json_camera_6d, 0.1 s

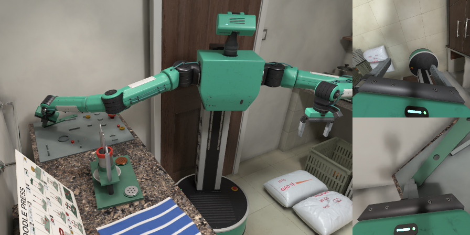R -746 29 1541, -49 47 74, 87 35 35, 0. L 618 73 1227, -3 88 48, -100 0 -8, 110. Base. Camera 814, 3 -88 -47
{"right": {"position": [-0.746, 0.029, 1.541], "rotation": [0.090, -0.811, 0.579, 0.870, 0.347, 0.351], "gripper": 0.000}, "left": {"position": [0.618, 0.073, 1.227], "rotation": [0.068, 0.478, -0.876, -0.997, 0.003, -0.076], "gripper": 0.110}, "base": [0.000, 0.000, 0.000]}

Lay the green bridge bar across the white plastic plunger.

{"right": {"position": [-0.747, 0.042, 1.521], "rotation": [0.090, -0.808, 0.582, 0.871, 0.347, 0.348], "gripper": 0.000}, "left": {"position": [0.618, 0.073, 1.227], "rotation": [0.068, 0.477, -0.876, -0.997, 0.002, -0.076], "gripper": 0.110}, "base": [0.000, 0.000, 0.000]}
